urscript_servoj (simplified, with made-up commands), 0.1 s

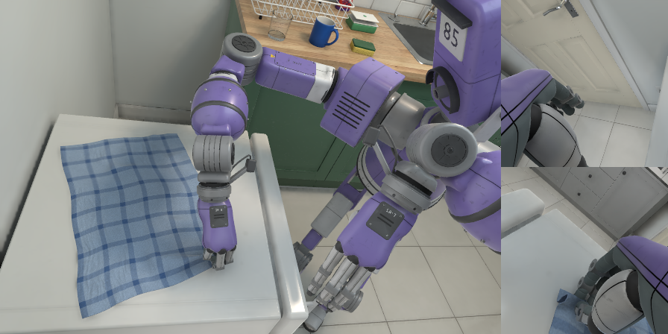R joints -49 115 75 102 105 -47 -23, 538 -224 863, 0 0 -100, 60 80 0, 0, tips 17 47 119, 23 59 123, 6 57 122, -10 40 60. L joints 143 17 -80 97 -106 97 -102, 531 -34 1069, 0 0 -100, -100 0 0, 96, tips 15 12 123, 21 -106 124, 4 -106 125, -13 -107 122. Torso joints 318. Camera 872 -67 1510, -64 -29 -71, -59 77 23
right: servoj([-0.8467, 2.0053, 1.3134, 1.7835, 1.8396, -0.8175, -0.4024])
right: rq_move(255)
right: set_thumb([0.017, 0.047, 0.119])
right: set_index([0.023, 0.059, 0.123])
right: set_middle([0.006, 0.057, 0.122])
right: set_ring([-0.010, 0.040, 0.060])
left: servoj([2.5020, 0.2947, -1.3983, 1.6963, -1.8476, 1.6853, -1.7805])
left: rq_move(0)
left: set_thumb([0.015, 0.012, 0.123])
left: set_index([0.021, -0.106, 0.124])
left: set_middle([0.004, -0.106, 0.125])
left: set_ring([-0.013, -0.107, 0.122])
set_torso([0.318])

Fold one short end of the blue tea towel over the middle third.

right: servoj([-0.8489, 1.9970, 1.3076, 1.7863, 1.8377, -0.8218, -0.4081])
right: set_thumb([0.018, 0.054, 0.117])
right: set_index([0.022, 0.054, 0.122])
right: set_middle([0.006, 0.053, 0.121])
right: set_ring([-0.010, 0.041, 0.057])
left: servoj([2.5017, 0.2935, -1.3988, 1.6938, -1.8479, 1.6848, -1.7818])
